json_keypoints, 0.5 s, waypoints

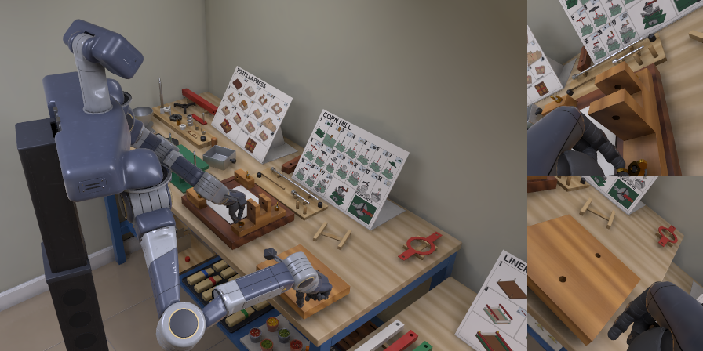R 448 -329 111, -10 10 -99, 89 46 -5, 6, tips 15 32 124, 15 63 126, 6 43 75, -10 40 66, -22 39 60. L 425 114 81, 7 4 -100, -81 -59 -8, 0, tips 15 -38 124, 17 -55 125, 7 -45 63, -11 -43 56, -22 -42 50. Base. Camera -71 -1214 1172, 34 77 -54, 92 -40 1
{"right": {"points": [459.9, -341.2, 230.1, 435.9, -335.3, 111.9, 459.2, -323.2, 110.7], "thumb": [15.5, 31.6, 124.3], "index": [15.1, 62.8, 125.7], "middle": [6.4, 43.1, 74.6], "ring": [-9.7, 40.3, 65.8], "little": [-21.6, 39.4, 59.5]}, "left": {"points": [416.8, 109.3, 201.1, 416.8, 108.3, 80.7, 433.0, 120.0, 82.2], "thumb": [14.9, -37.6, 124.5], "index": [16.6, -54.8, 125.3], "middle": [6.7, -44.9, 63.1], "ring": [-10.5, -43.3, 55.6], "little": [-22.1, -41.9, 50.5]}, "base": [0.0, 0.0, 0.000]}

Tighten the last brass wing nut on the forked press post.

{"right": {"points": [459.7, -340.9, 230.3, 435.8, -335.1, 112.1, 458.9, -323.1, 110.9], "thumb": [15.4, 31.7, 124.3], "index": [14.9, 62.6, 125.7], "middle": [6.2, 43.1, 74.5], "ring": [-9.8, 40.6, 66.5], "little": [-21.3, 39.5, 59.8]}, "left": {"points": [416.6, 109.4, 200.8, 414.8, 106.9, 80.2, 434.8, 121.4, 82.1], "thumb": [14.9, -32.2, 124.5], "index": [15.6, -60.7, 125.2], "middle": [6.7, -43.5, 71.7], "ring": [-10.5, -41.2, 63.0], "little": [-21.5, -40.2, 55.3]}}
